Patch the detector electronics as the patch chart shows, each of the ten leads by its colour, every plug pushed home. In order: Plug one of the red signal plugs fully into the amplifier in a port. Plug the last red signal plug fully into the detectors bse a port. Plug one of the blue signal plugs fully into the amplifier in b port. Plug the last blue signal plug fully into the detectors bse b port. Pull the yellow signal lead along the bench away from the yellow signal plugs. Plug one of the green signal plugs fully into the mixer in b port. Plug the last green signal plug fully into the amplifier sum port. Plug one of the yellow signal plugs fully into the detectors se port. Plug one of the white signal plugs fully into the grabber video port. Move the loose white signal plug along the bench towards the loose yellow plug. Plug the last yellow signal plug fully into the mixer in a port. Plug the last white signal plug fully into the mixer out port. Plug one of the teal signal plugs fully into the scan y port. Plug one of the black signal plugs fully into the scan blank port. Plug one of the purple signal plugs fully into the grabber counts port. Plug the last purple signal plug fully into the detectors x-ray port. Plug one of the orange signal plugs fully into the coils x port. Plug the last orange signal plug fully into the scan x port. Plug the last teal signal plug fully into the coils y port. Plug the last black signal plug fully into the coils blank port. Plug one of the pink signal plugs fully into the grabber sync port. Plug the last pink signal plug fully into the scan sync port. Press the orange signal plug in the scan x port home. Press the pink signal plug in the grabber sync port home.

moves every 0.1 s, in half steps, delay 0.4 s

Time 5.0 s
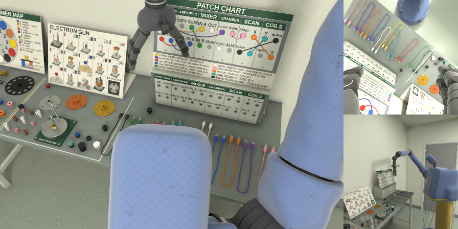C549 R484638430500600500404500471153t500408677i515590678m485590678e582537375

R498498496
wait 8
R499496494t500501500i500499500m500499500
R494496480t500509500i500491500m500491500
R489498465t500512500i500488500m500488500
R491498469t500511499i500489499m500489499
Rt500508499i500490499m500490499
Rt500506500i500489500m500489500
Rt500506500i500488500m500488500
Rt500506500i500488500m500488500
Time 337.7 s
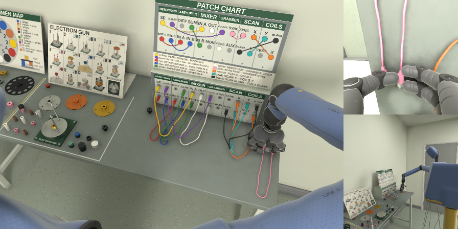C549 R594747414513598513407508536006t500485658i515510660m485515660e614615310

hold
hold
R495494497
R493486493
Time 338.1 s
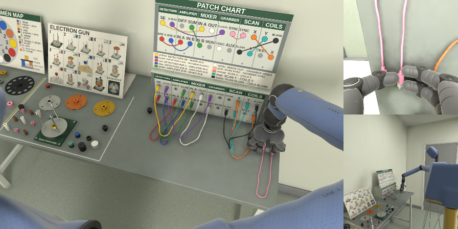C549 R594747414513598513407507536005t500485658i515511660m485515660e614615310

R486470489
R479452485502498501500t500504498i500497498m500496498
R470436479e506474475
R456428475501498503500
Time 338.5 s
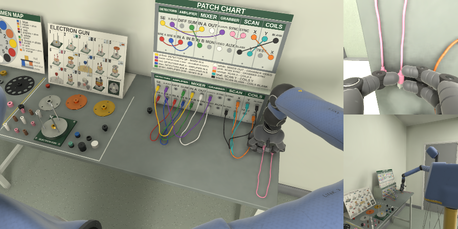C549 R593746414513598513407507536005t500485659i515511660m485514661e614615309

R434428473
R416438472500498504500t500505498m500495498
R400454475t500505497i500496498e496482510
R391470479500496504500e490486527
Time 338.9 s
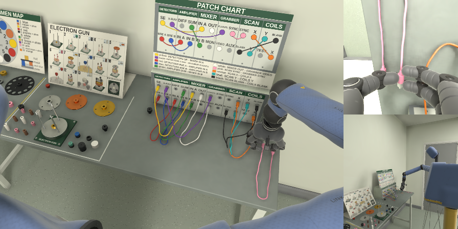C549 R589736410512598515407506535005t500485659i515511660m485514661e615611305

R388480480e488488535
R386484479500496504500e487492536
R385482480
R386482483500498504500
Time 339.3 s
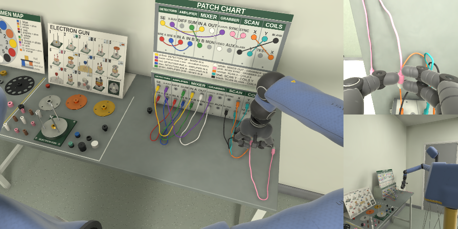C549 R571725405510598516406504534005t500486659i515511660m485514661e615607303

R388482487500498504500
R393478497501496506500e475488555
R426466536501496506500
R463458571500496504500t500504498i500497498
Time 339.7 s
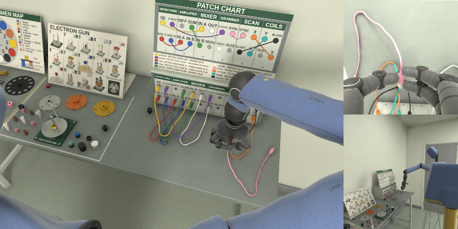C549 R548722401507598517405502532005t500486659i515511660m485514661e612603312

R501456593499498506500t500505497
R526462599501498506500t500504498m500496498e489490517
R538470599502498504500e488490519
R541478601502498504500e482494529
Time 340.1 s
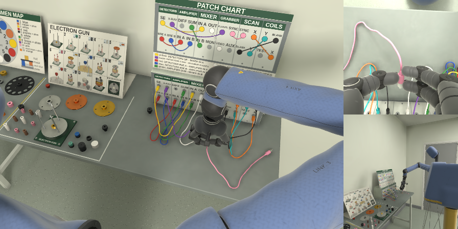C549 R530717405504598518405499530005t500486659i515511660m485514661e606600324

R542490604503498502500
R543502602503498502500
R535514580t500505497m500495497
R525522562i500496498e482516533
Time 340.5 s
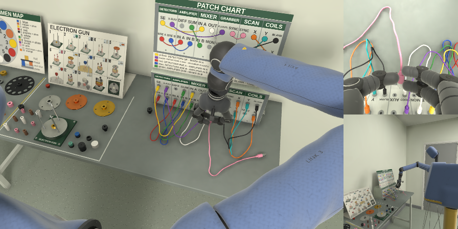C549 R536710428500599517404495528005t500486659i515511660m485514661e601597333

R512524541
R506518525
R501510510
hold
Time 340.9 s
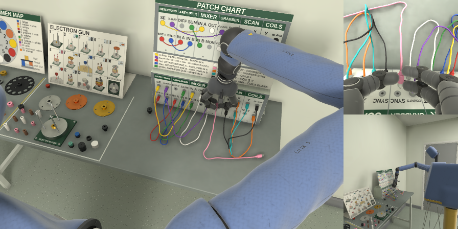C549 R543712445498598517404494527005t500486659i515511660m485514661e598599339

hold
hold
hold
hold
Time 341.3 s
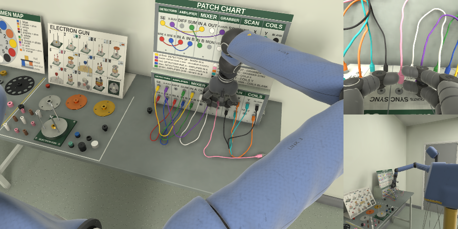C549 R545716450499598518404494527005t500485659i515511660m485514661e596600343

R500498504498502499500
R502500508496504500500
R502498508497504501500
R501498506
R501496506
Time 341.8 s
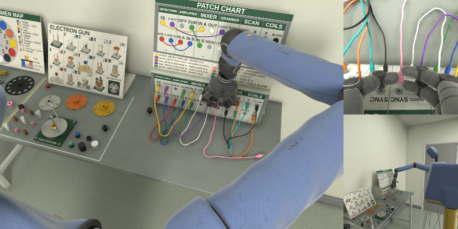C549 R545716450499598519404494527005t500485659i515511660m485514661e596601343

R501496510
R500494512
R502494513
R502494513500500500500
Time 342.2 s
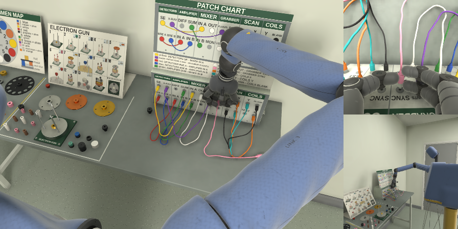C549 R546716452499599517405494529005t500485659i515511660m485514661e594601345

R502494513
R503494511
R503494511
hold
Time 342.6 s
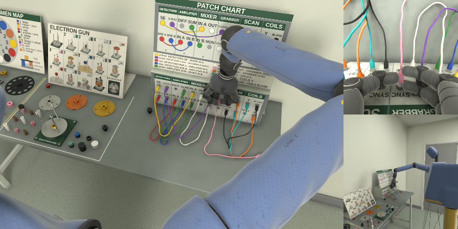C549 R546716454499599517405494529005t500485659i515511661m485514660e593601346

hold
hold
R500494507i500496498
R499494502t500502499i500498499m500498499
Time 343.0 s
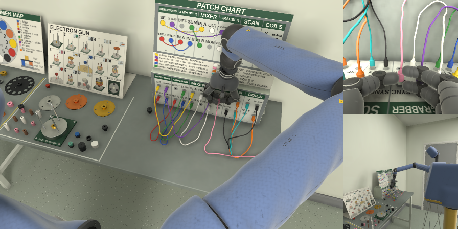C549 R547716455499599516405494529005t500485659i515511661m485514660e593601347

R496494495502502501500t500499500i500501500m500501500
R494494487504500505500t500498500i500502500m500502500
R488496478504500505500t500496500i500504500m500504500
R480498471504500505500t500496500i500506500
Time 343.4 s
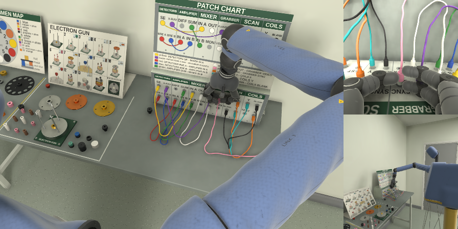C549 R547716456499599517404494529005t500485659i515511661m485514660e593601347

R476498478m500502500e510506487
R482498491e499500502
R491498506
R499500513
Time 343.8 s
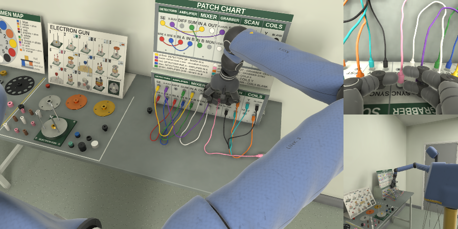C549 R546716454497598519405491528009t500483659i515513661m485516660e596602343

R503498514t500501499
R503498511
R502494513
R502494513
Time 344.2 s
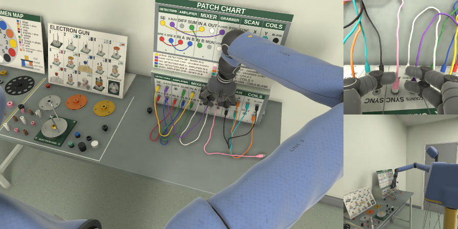C549 R543716452495598520405490528016t500480659i515518661m485518660e596602343

Rt500502500
hold
hold
hold
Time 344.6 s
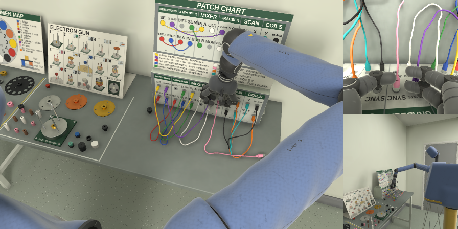C549 R544717453495598519405490529015t500480658i515518661m485518660e595602344

Rt500502500
hold
hold
hold
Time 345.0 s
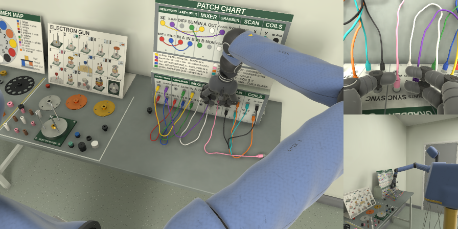C549 R544717453495598519405490529015t500480658i515518661m485518660e595602344

hold
hold
Rt500503500
hold
hold
hold
hold
hold
hold
hold
hold
hold
Rt500502500
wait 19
Rt500502499
hold
hold
hold
hold
hold
hold
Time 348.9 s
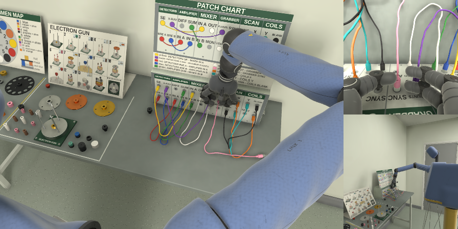C549 R544717453495598519405490529015t500481658i515518661m485518660e595602344

hold
R496494510
R498492496
R497488482t500503500
R499470476
R502452473500502500500t500500501
R524458461498520499500t500498500e517484468
R549482444497540498500e524492458
R568496432495554497500
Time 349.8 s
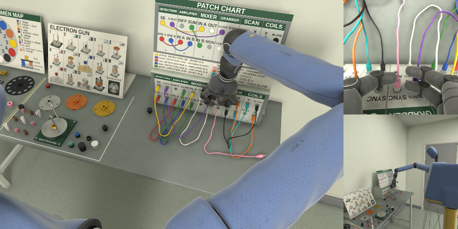C549 R544715451495598520405490529012t500483658i515518661m485518660e597601341

R577498425495560497500
R576498423495562497500e529504445
R577496421495566497500e519476451
R575494424493566496500e516476456
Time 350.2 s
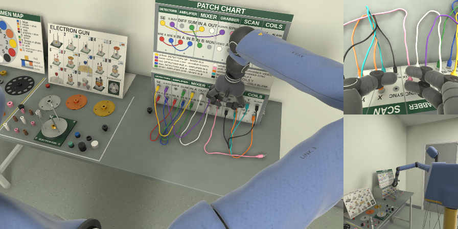C549 R552709442500598519412491546014t500482658i515518661m485518660e601599334

R576494423493566496500e513478461
R576496423493564496500e513476456
R577494425493562496500e515488457
R566496435493558496500e510494469
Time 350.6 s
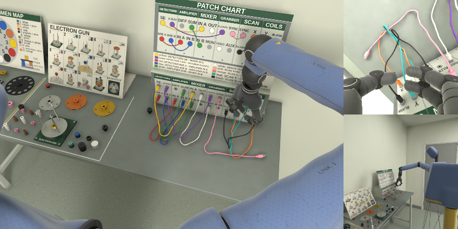C549 R569709426509599514442494581014t500481658i515518661m485518660e607597322

R552496450495552497500e502478482
R527498472498532496500e496482500
R506494490e497494505
R497496498498500499500e497502508
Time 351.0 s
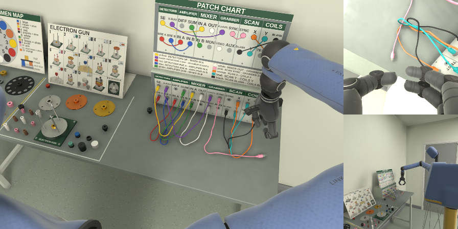C549 R585709411515599505484498599014t500481658i515518661m485518660e610593312

hold
hold
R492524497500492500500
R485554498500486500500
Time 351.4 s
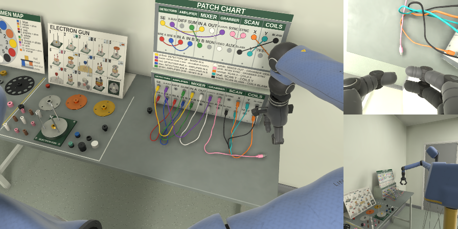C549 R591709405517598500503499600014t500481658i515518661m485518660e611589309

R482582496500484500500e502536515
R479594496500482500500
R482600496501484498500
R484602495501486498500
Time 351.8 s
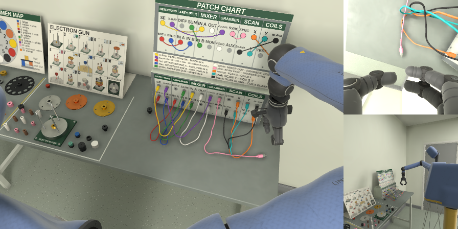C549 R590714405517598500498500600014t500481658i515518661m485518660e611592310

R492582497502492501500
R495562497e507556500
R498542499e508548495
R498534496
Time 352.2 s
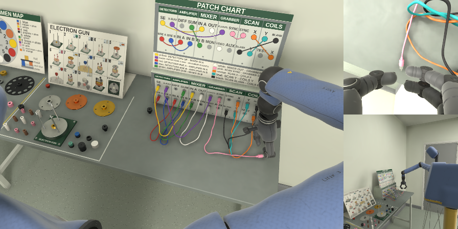C549 R587733405518598501488501599014t500481658i515518661m485518660e611598314

R497516501
hold
hold
hold
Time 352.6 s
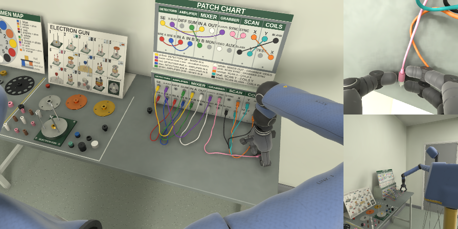C549 R587747405517599502486500599014t500481658i515518661m485518660e611609316

Rt500505500i500495500m500495500
hold
Rm500495500
Rt500499500i500496500m500499500
Ri500495501
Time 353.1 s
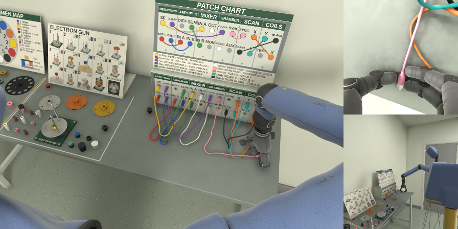C549 R587747405517599502486500599014t500481658i515517660m485518660e611610316

Ri500495500
Rt500501500i500500499m500499500
Rt500504499i500500499m500497499
Rt500504498i500499499
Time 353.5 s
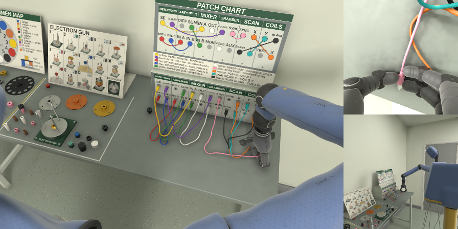C549 R587747405517599502486500599007t500484659i515512660m485514660e611610316

Rt500504498m500497498
Rt500504498m500496498
Ri500497499
Rt500505498
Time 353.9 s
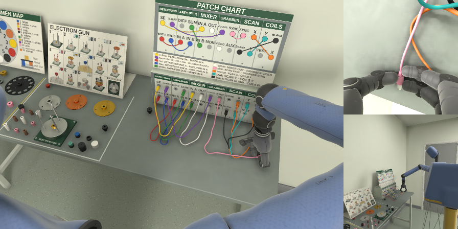C549 R587748405517599502486500599006t500484659i515511660m485513660e611610316

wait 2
R494492494
R493488489
R489478479500496500500
R483470471500490500500
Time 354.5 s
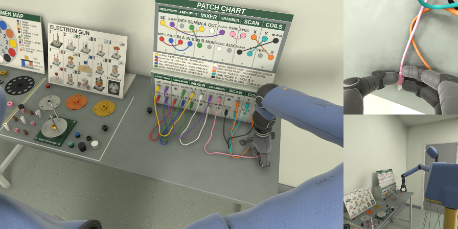C549 R587748405517599502486500599005t500485659i515511660m485513660e611610316

R472458461500480500500i500496498m500495497
R462450455500474500500e511478460
R450444452497470501500
R439440455497468501500
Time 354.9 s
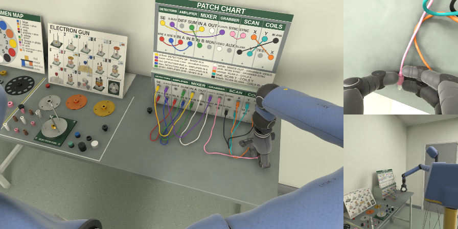C549 R585744401517599503482500598005t500485659i515511660m485513660e613609312

R431440464496466502500
R427442473496466502500
R426442498496464502500e490468515
R431442528497462501500
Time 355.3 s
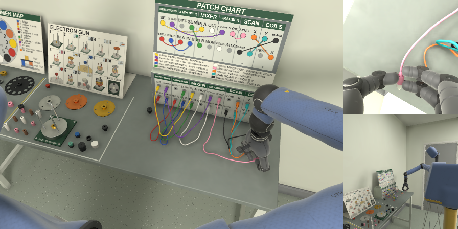C549 R575733392516599506462500593005t500485659i515511660m485513660e615604304

R444446557497462501500
R456456574496464502500
R469462584498464503500
R474464587498464503500e475482555
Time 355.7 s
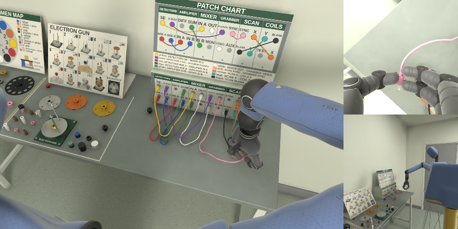C549 R560722391513599509439501579005t500485659i515511660m485513660e613597307

R481470587499464502500e473480554
R483474591499464502500e469482558
R491482594501466503500e472494553
R499486596501468503500e471498555
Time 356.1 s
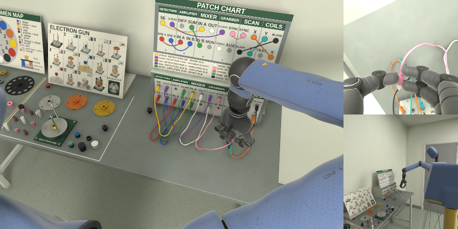C549 R554714408509599509421501561005t500485659i515511660m485513660e607592319

R507498594502472501500e470506556
R510506591502474501500e467508557
R509516576502482501500
R506520558
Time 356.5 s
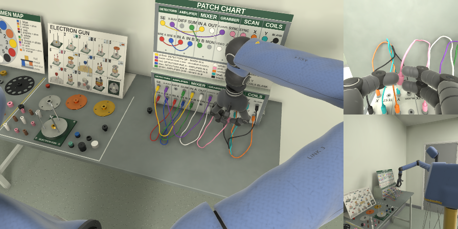C549 R552710425505599510409500542005t500485659i515511660m485513660e602589328

R504522535
R502518520
R502510508
hold
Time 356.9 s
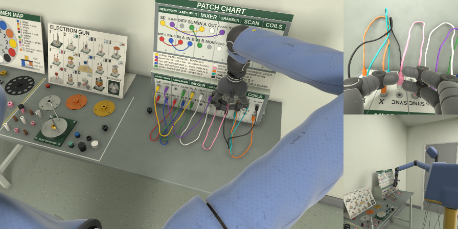C549 R554714445502599510404499527005t500485659i515511660m485513660e594591342

hold
R497498498501500498500t500503498i500497498m500496498
hold
hold
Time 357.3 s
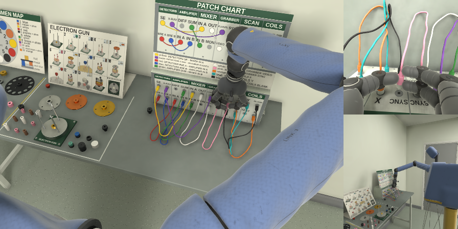C549 R555717448502599511404499527005t500485659i515511660m485513660e593592344

Ri500497499
hold
hold
hold
R498498499
